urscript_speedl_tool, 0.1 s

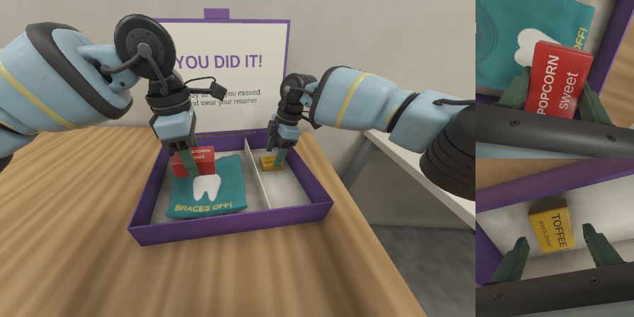R 117 313 418, -18 98 -2, 14 0 -99, 72. L -96 223 274, 13 99 1, 14 -1 -99, 57. Base. Head 3 38. Camera 366, 0 62 79, 100 0 0

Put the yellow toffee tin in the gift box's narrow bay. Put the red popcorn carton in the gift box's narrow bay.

speedl(in_tool([0.024, 0.031, -0.176, 0.00, 0.04, 0.00]), a=5) # right
rq_move(88) # right
speedl(in_tool([0.000, 0.000, 0.000, 0.00, 0.00, 0.00]), a=5) # left
rq_move(128) # left
set_base([0.000, 0.000, 0.00])
set_head([0.00, 0.00])
